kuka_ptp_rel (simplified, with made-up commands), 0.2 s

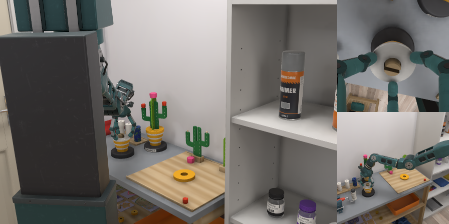R joints -3 47 48 25 -63 140, 673 68 100, 0 0 -100, -79 -61 0, 62, tips 0 -38 152, 35 20 152, -34 20 153. Torso joints 713. Base. Camera -955 -389 724, 94 14 -30, 13 -99 -3

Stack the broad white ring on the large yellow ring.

GRIP(117.4)
SET_thumb({thumb_x 0.0, thumb_y -24.6, thumb_z -0.7})
SET_index({index_x 24.1, index_y 13.1, index_z -0.4})
SET_middle({middle_x -24.1, middle_y 13.1, middle_z -0.4})
